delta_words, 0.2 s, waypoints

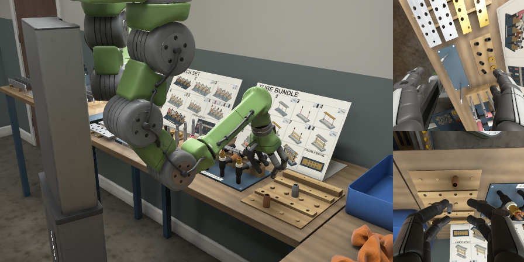R 224 548 1114, 24 94 25, -71 0 70, 33, tips 19 -25 147, 18 24 147, -18 24 146, -18 -24 147. L -257 460 1660, 0 100 0, 92 0 40, 126, tips 18 74 147, 18 -74 147, -18 -74 147, -18 74 147. Base. Camera 1529, 0 35 93, 100 0 0

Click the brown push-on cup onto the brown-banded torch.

R right 5 down 32 near 6 tipaway 0 close 1i500500499m500500500r500500500 L right 0 B500500500
